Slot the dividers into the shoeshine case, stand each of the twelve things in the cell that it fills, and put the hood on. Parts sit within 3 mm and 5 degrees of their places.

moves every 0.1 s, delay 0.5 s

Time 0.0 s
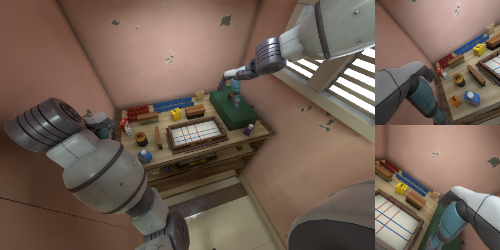C549 R554600381500600500465500594119t521486652i530630654m506630655e633474299 L431605319500600501536500407119t521513652i530370654m506370654e488641251

hold
B496500500
B485500500
B470499500
B455499500
B443498500
B436498500
B434498501
B437498501
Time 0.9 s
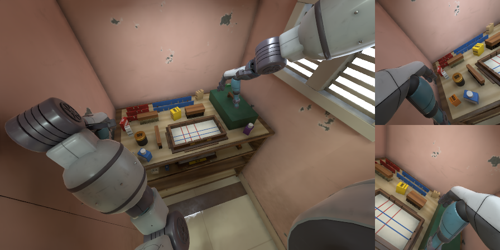C549 R554600381500600500465500594119t521486652i530630654m506630655e633473299 L431606319500600500536500407119t521513652i530370654m506370654e488640250

B444498501
B455499500
B468500500
B483500500
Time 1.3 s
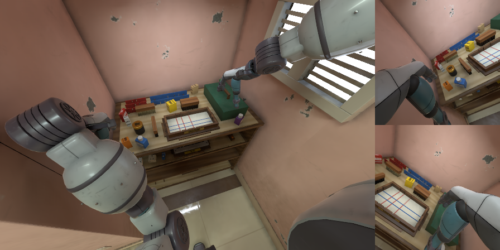C549 R554599381500600500465500594119t521486652i530630654m506630655e632474300 L431605320500600501536501407119t521513652i530370654m506370654e488641251

hold
hold
hold
hold
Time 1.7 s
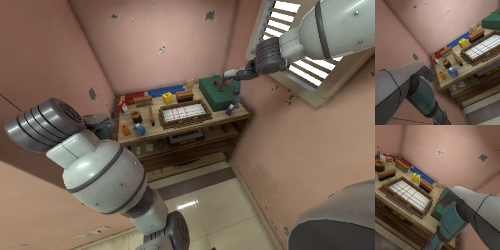C548 R553599381500600501465499594119t521486652i530630654m506630655e632474302 L431605320500600501536501407119t521514652i530370654m506370654e487641254

hold
hold
hold
hold
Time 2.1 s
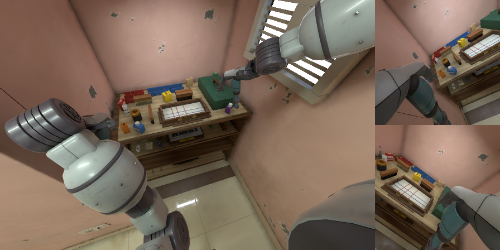C549 R554600381500600500465500594119t521486652i530630654m506630655e633474298 L431605319500600501536500407119t521514652i530370654m506370654e488640250

hold
hold
hold
Ri501500500
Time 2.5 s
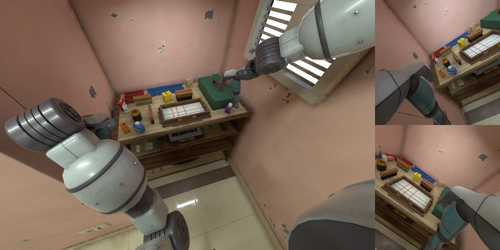C549 R554600381500600500465500594119t521486652i530630654m506630655e633474299 L431605319500600501536501407119t521514652i530370654m506370654e488641251

Ri502500500m501500500
Ri503500500m502500500
Rm503500500
hold
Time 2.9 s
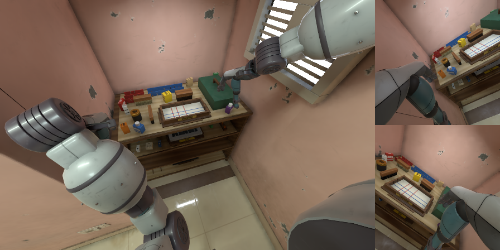C549 R554600381500600500465500594119t521486652i530630654m506630655e633474299 L431605319500600501536500407119t521514652i530370654m506370654e488641251

hold
hold
Ri501500500
Rt500502501i501495501m500498500 L500503498e496503496
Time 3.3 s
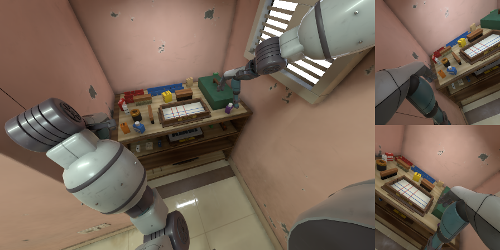C549 R554600381500600500465500594119t521486652i532629654m507630655e633474299 L431605319500600501536500407119t521514652i530370654m506370654e488641251

Rt500505501i500491501m500494500 L502514493498500499500e490511484
Rt500509501i500489500m500491500 L503527487496499499500e486519470
Rt500511501i500490500m500489500 L504540480493499498500e481525455
Rt500511501i500490500m500489500 L506547476492499497500e475528445
Ri500490500m500489500 L507551473492499497500e467528437
Ri500489500m500489500 L508552472492499497500e461525434
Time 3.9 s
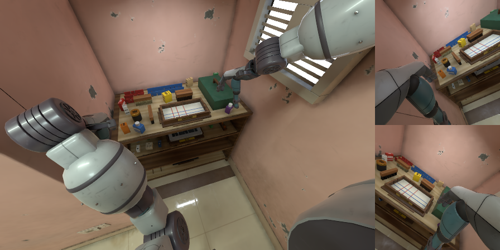C549 R554600381500600500465500594119t521487652i534628654m509630654e633474299 L431606319500600501536500407119t521514652i530370654m506370654e487641250

Rt500502498i500489500m500489500 L508550470492499496500e457520433
Rt500505499i500489500m500489500 L509549469492499496500e455513433
Rt500508499i500489500m500489500 L510548467492499496500e454508434
Rt500510500i500489500m500489500 L512546465491500496500e453502435
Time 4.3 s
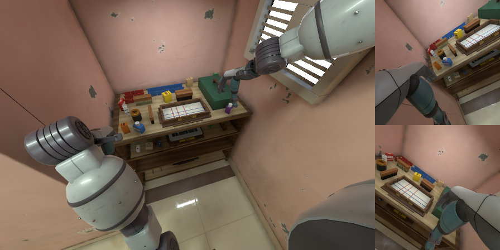C549 R554600381500600500465500594097t521498655i534614655m509618654e633474299 L433620312502600492537492407119t521514652i530370654m506370654e480650234

Rt500511500i500489500m500489500 L512544463491500496500e452497438
Rt500511500i500489500m500489500 L513542462492499496500e452492440
Rt500511500i500489500m500489500 L514541460492499495500e469491444
Rt500511500i500489500m500489500 L515539459492499495500e492492449
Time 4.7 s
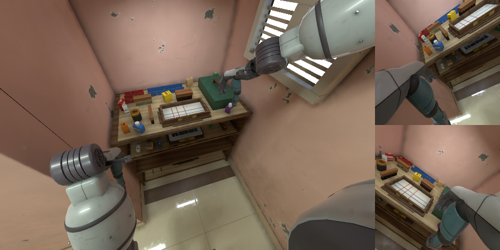C549 R554599381500600500465500594077t522504654i533600655m509604655e633474299 L436639300506598481538481410119t521514652i530370654m506370654e464658208

Rt500511500i500495500m500489500 L516536458492499495500
Rt500511500i500496500m500495500 L518535457492499496500
Rt500511500m500496500 L518532456492500496500
Rt500504500m500499500 L518531454492500496500
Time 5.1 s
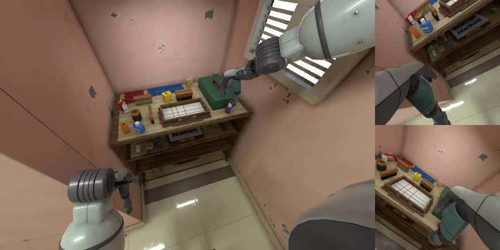C549 R554600381500600500465500594051t522517653i534586655m509590655e633474299 L441657285510595470537468413119t521514652i530370654m506370654e445658183

Rt500506499i500496499m500495499 L518528453491500496500
Rt500501500i500500499m500499500 L519526451491499496500
Rt500505500i500501500 L519524451492499496500
Rt500506499i500499500m500499499 L520522450492500496500
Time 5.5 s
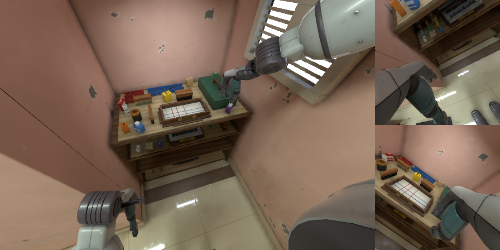C549 R554600381500600500465500594027t522530653i534577655m509577655e633474299 L448672268516590460536457417119t521514652i530370654m506370654e444654163

Rt499500500i500502501m500501500 L520520450491500495500
Rt499500500i500501500 L521518449491499495500
Rt500500501i500501500 L521516448491499496500
L522514448492499496500
